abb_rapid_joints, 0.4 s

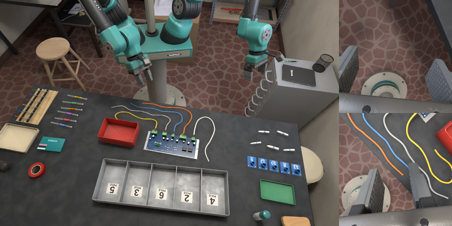R joints -13 25 121 130 -12 15, 516 -64 182, 46 25 -85, 62 -78 11, 37. L joints 25 16 133 -99 12 -83, 509 463 138, 39 11 -92, 49 -87 11, 94. Camera 1119 -29 851, -53 6 -85, 13 99 -1
T_ROB_R: MoveAbsJ [-12.7,25.0,121.1,129.7,-12.0,14.9], vmax, fine, tool0;
T_ROB_R: g_MoveTo 36.7;
T_ROB_L: MoveAbsJ [25.3,16.2,133.1,-99.1,12.2,-83.0], vmax, fine, tool0;
T_ROB_L: g_MoveTo 94.0;

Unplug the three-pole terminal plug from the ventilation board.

T_ROB_R: MoveAbsJ [-19.3,34.1,108.7,118.2,-21.7,45.5], vmax, fine, tool0;
T_ROB_R: g_MoveTo 29.7;
T_ROB_L: MoveAbsJ [25.3,16.3,133.0,-99.1,12.2,-83.1], vmax, fine, tool0;
